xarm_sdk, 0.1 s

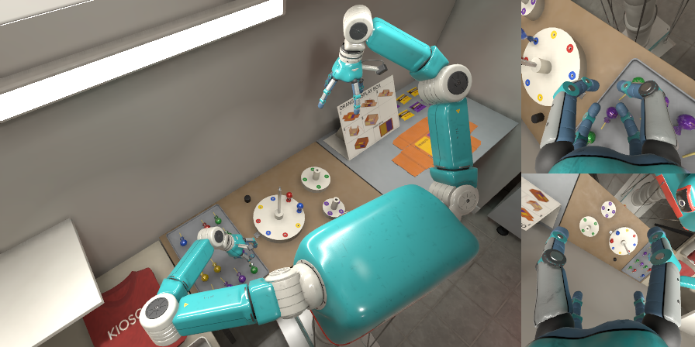R 402 -116 617, 0 0 -100, 0 100 0, 126, tips 0 -73 123, 72 0 123, 0 72 123, -72 0 123. L 304 273 110, -12 -55 -83, -99 4 12, 38, tips 0 25 123, 26 0 123, 0 -26 123, -26 0 123. Base. Camera -134 410 1163, 56 -26 -79, -45 -89 -3
right.set_servo_cartesian([402.1, -115.6, 617.5, 180.0, -0.2, -180.0])
right.set_gripper_position(850)
right.move_thumb(0.0, -72.6, 123.2)
right.move_index(72.4, 0.0, 123.3)
right.move_middle(0.0, 72.4, 123.3)
right.move_ring(-72.4, 0.0, 123.3)
left.set_servo_cartesian([304.3, 273.5, 110.3, 171.8, -33.2, -87.7])
left.set_gripper_position(254)
left.move_thumb(0.0, 25.4, 123.1)
left.move_index(25.8, 0.0, 123.4)
left.move_middle(0.0, -25.7, 122.8)
left.move_ring(-25.7, 0.0, 123.4)
base.move(0.0, 0.0, 0.0)

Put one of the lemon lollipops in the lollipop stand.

right.set_servo_cartesian([401.8, -115.6, 617.6, 180.0, -0.2, -180.0])
left.set_servo_cartesian([312.7, 332.0, 103.3, 177.4, -24.3, -100.9])
left.set_gripper_position(255)
left.move_thumb(0.0, 24.7, 123.1)
left.move_index(25.6, 0.0, 123.4)
left.move_middle(0.0, -25.8, 122.8)
left.move_ring(-25.5, 0.0, 123.4)
base.move(0.1, 0.0, 0.0)
